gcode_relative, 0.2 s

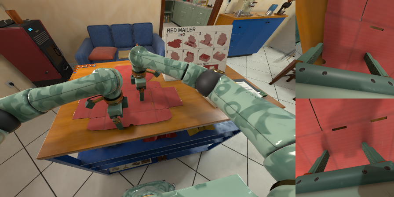R 580 -51 15, 0 1 -100, -100 2 0, 88. L 446 62 14, 1 0 -100, 100 -3 1, 110. Base. Head -11 49. Camera 179 -14 418, 65 -13 -75, -19 -98 0

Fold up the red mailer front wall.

T1 G91 G1 X-0.4 Y0.0 Z0.1 A0.0 B0.0 C0.0 S89.8
T2 G91 G1 X0.5 Y0.0 Z3.4
